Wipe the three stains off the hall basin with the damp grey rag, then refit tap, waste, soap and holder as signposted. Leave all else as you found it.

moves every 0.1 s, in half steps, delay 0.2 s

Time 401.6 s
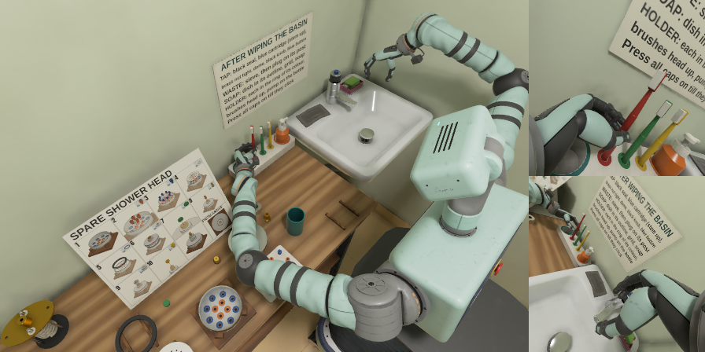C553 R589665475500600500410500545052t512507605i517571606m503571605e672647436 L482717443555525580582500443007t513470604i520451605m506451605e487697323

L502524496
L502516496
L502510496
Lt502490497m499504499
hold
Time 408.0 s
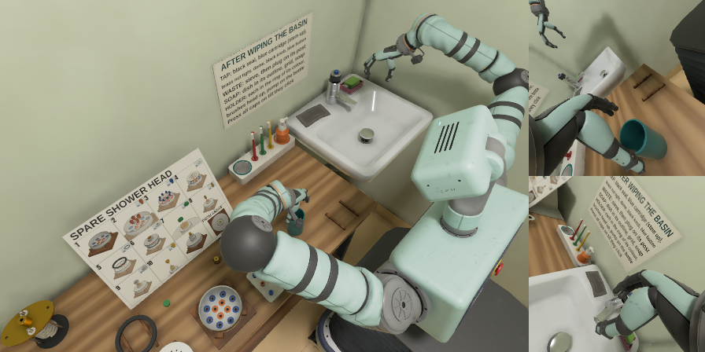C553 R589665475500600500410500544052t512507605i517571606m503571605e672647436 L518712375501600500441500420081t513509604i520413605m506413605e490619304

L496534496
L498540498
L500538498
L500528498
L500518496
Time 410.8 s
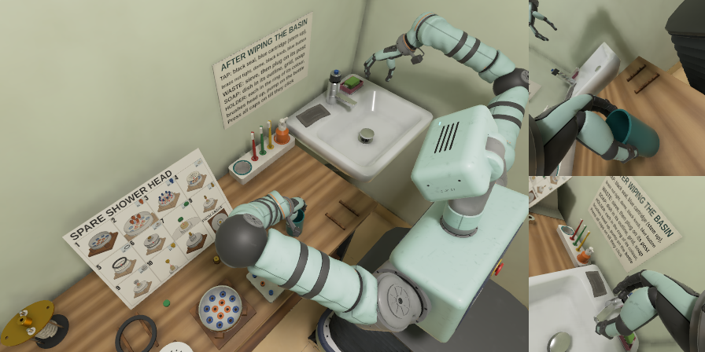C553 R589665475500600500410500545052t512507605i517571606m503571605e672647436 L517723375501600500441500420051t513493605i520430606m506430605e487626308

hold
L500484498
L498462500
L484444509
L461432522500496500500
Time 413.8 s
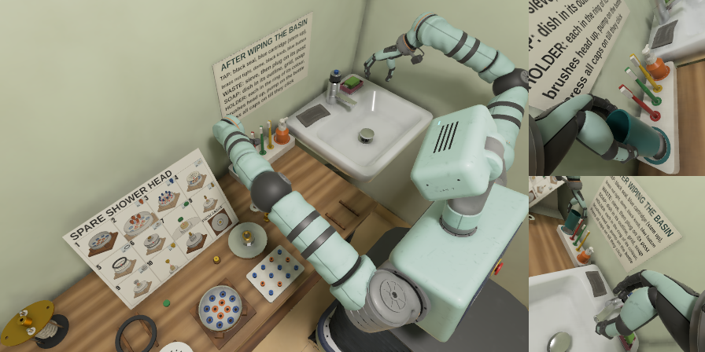C553 R589665475500600500410500544052t512507605i517571606m503571605e672647436 L471704434501600500506500400051t513493605i520430605m506430605e500644345

L502496492
hold
L502496494
L502496496
hold
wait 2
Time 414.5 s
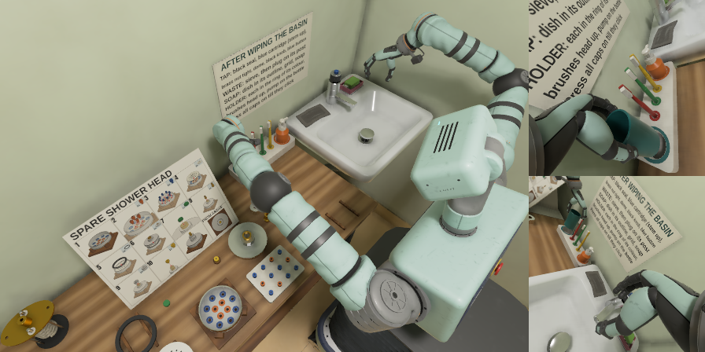C553 R589665475500600500410500545052t512507605i517571606m503571605e672647436 L472704434501600500506500400051t513493605i520430605m506430605e500643345

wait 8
L502512496500500502500
L502528498
L500534498502500502500
L500530498502500502500
L500524496
L502514496
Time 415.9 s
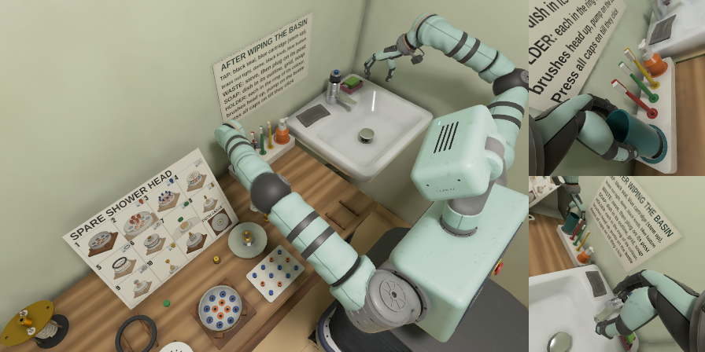C553 R589665475500600500410500545052t512507605i517571606m503571605e672647436 L471710434499600501506501400051t513493605i520430605m506430605e499647346

L502506494
hold
hold
hold
L502508496
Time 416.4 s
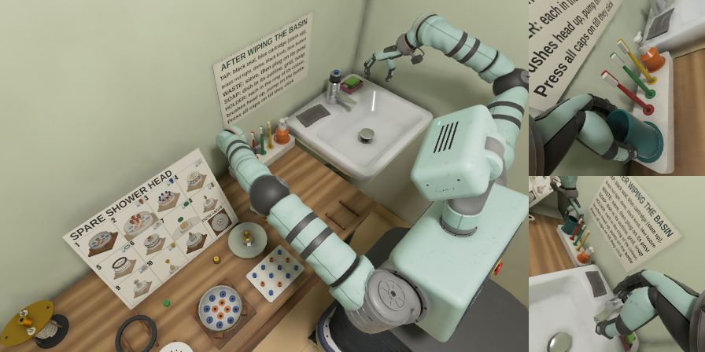C553 R589665475500600500410500545052t512507605i517571606m503571605e672647436 L471714434499600501506501400051t513493605i520430605m506430605e499648346

L502520496
L500524496
L500522496
L502518496
L502510496
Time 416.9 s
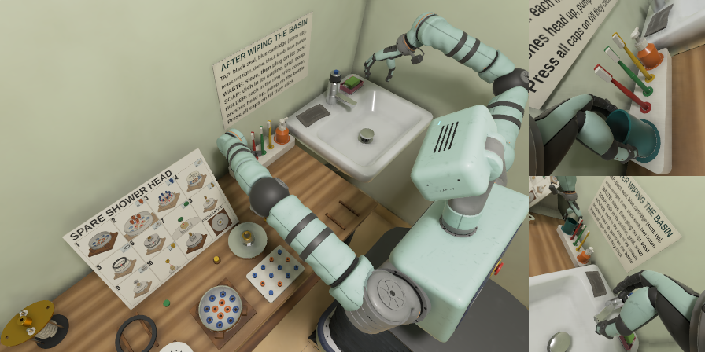C553 R589665475500600500410500545052t512507605i517571606m503571605e672647436 L471719434499600501506501400051t513493605i520430605m506430605e499652346

L502502496
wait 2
L500498494t501489500i500505500m499506499
Lt500496500i500502500m500502500
Lt500501500i500499500m500499500
Lt500501500i500499500
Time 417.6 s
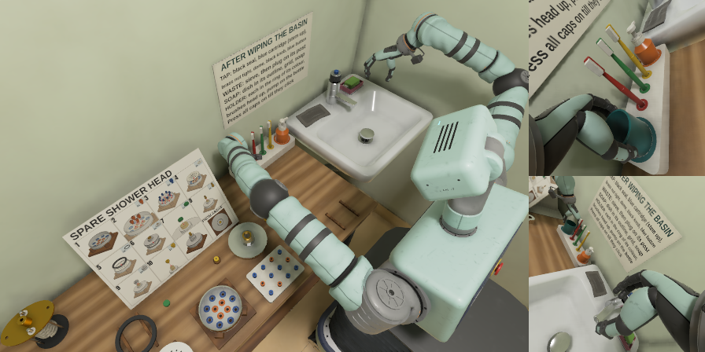C553 R589665475500600500410500545052t512507605i517571606m503571605e672647436 L471721434499600501506501400051t513494605i520430605m505430605e498653347

Lt500502500i500498500m500498500
Lt500502500i500497500m500497500
Lt500505500i500493500m500493500
hold
Lt500503500
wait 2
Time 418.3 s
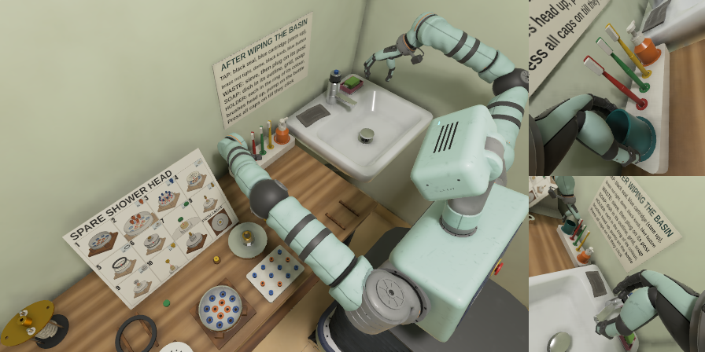C553 R589665475500600500410500544052t512507605i517571606m503571605e672647436 L471722434499600501506501400064t513499605i520423605m506423605e498653347

hold
L502472496t500504500i500495500m500495500
L500446494
L493428482500506500500
L486418465500514500500
L474418445500520500500
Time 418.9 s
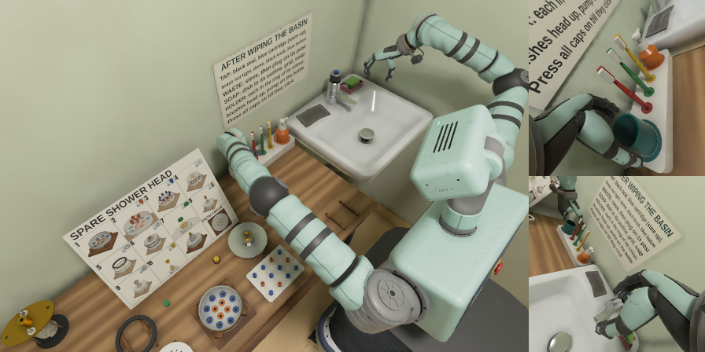C553 R589665475500600500410500544052t512507605i517571606m503571605e672647436 L471714434499600501505501400074t512504605i521417605m506418605e499649346

L469426431500526500500
L483436429500528500500
L507444434500524498500
L543452444498520498500
L576460455498516500500
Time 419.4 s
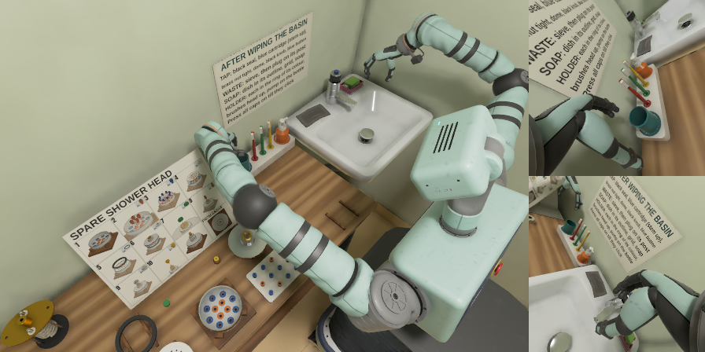C553 R589665475500600500410500544052t512507605i517571606m503571605e672647436 L466694417499600502482501402075t512504605i521417605m506417605e491635329

L598468466500512500500
L605474475500508498500
L591480480498506498500
L569486485
L544490490
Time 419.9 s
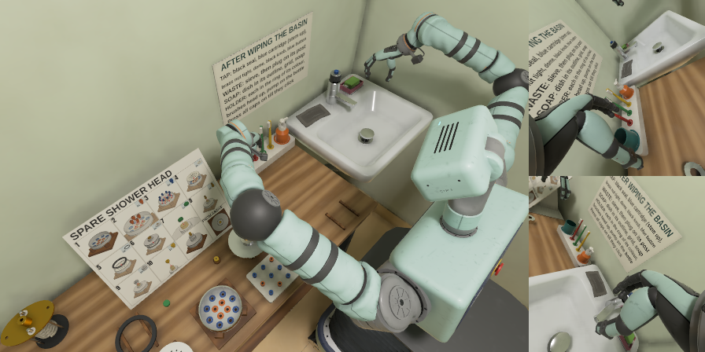C553 R589665475500600500410500544052t512507605i517571606m503571605e672648436 L490686409499600501472501404075t512504605i521417605m506417605e494620318

L524494493500502500500
L510496494
hold
hold
hold
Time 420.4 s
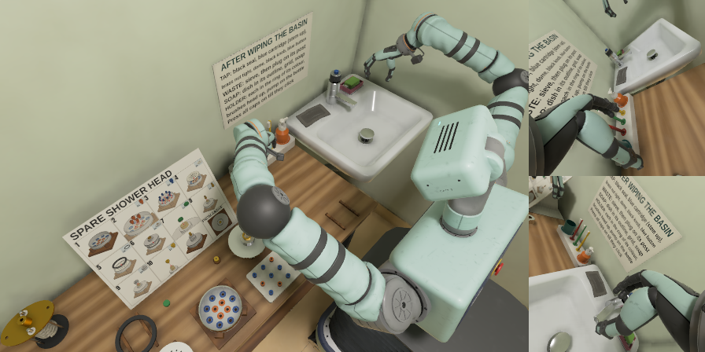C553 R589665475500600500410500544052t512507605i517571606m503571605e672648436 L497685408499600501471501404075t512504605i521417605m506417605e497616317

hold
hold
L500498498
hold
L500498498
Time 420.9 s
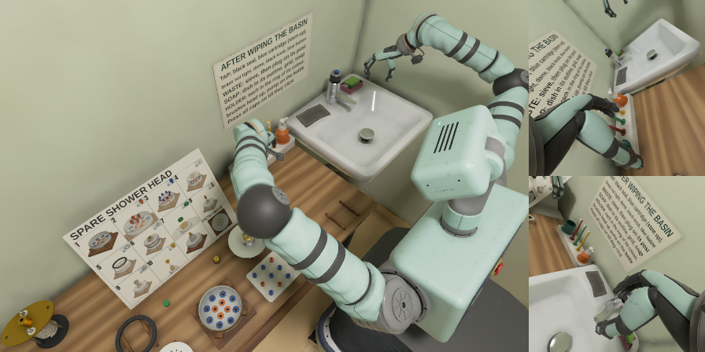C553 R589665475500600500410500545052t512507605i517571606m503571605e672648436 L497685408499600501471501404075t512504605i521417605m506417605e497616317

hold
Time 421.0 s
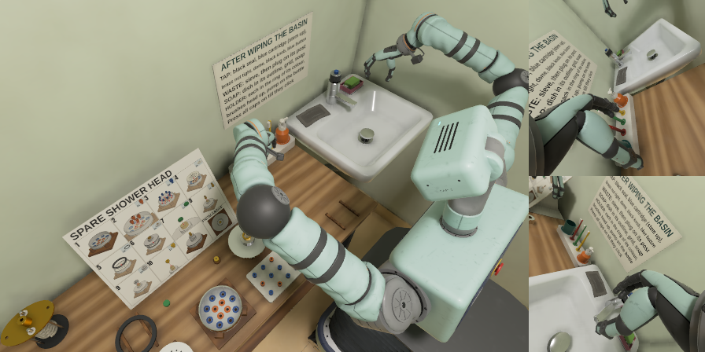C553 R589665475500600500410500545052t512507605i517571606m503571605e672648436 L497685408499600501471501404075t512504605i521417605m506417605e497616317

hold
hold
hold
hold
hold
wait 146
done
